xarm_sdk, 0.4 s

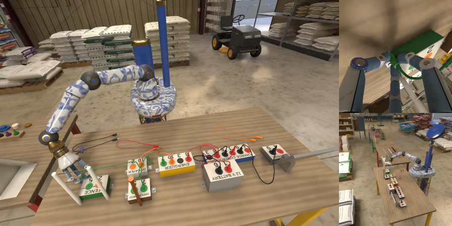R 563 -359 36, 41 41 -82, 57 59 58, 14, tips 0 -19 147, 12 5 145, -11 5 145. Base. Camera 1033 41 714, -80 8 -60, 15 99 -6
arm.set_servo_cartesian([562.9, -359.4, 36.3, 144.9, 0.5, 135.8])
arm.set_gripper_position(83)
arm.move_thumb(0.0, -19.5, 147.3)
arm.move_index(12.5, 5.3, 145.1)
arm.move_middle(-10.8, 4.9, 145.0)
base.move(0.0, 0.0, 0.0)

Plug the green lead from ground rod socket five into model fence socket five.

arm.set_servo_cartesian([561.9, -359.2, 37.2, 144.3, 0.4, 135.9])
arm.set_gripper_position(3)
arm.move_thumb(0.0, -7.8, 142.8)
arm.move_index(4.9, 1.9, 141.7)
arm.move_middle(-4.2, 2.4, 141.5)
base.move(0.1, 0.0, 0.0)
